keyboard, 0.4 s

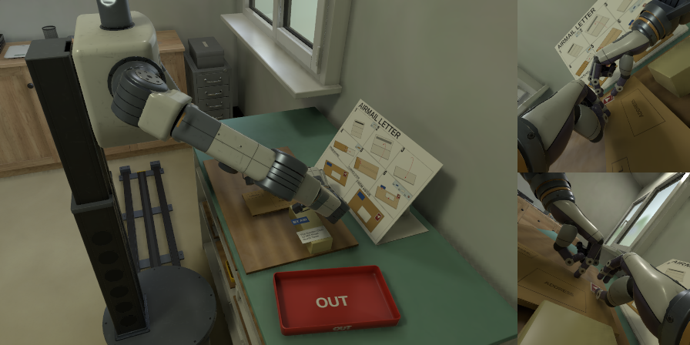R 158 804 1029, -20 71 67, -19 -70 69, 17, tips 15 32 124, 24 64 126, 7 64 126, -10 40 66, -21 39 59. L 102 816 1032, 41 90 13, -85 43 -29, 0, tips 21 -44 80, 18 -44 122, 7 -44 74, -10 -40 66, -23 -38 59. Base. Camera 854, 1 60 80, 100 -2 0

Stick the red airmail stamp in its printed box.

R> r5 s1 z20 L> index 1 1 0
